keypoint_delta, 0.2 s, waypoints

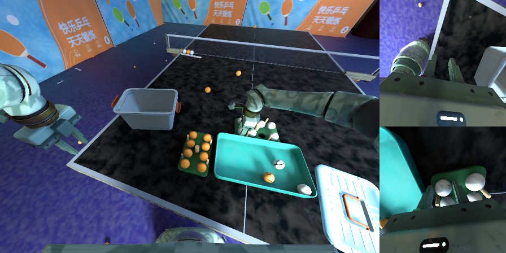R 266 510 403, 0 100 1, 20 -1 98, 46. L -348 340 208, 0 100 0, 22 0 97, 30. Base. Head 0 50. Camera 1299, 0 77 64, 100 0 0

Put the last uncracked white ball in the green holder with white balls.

R500483500 L500500500 B500500500
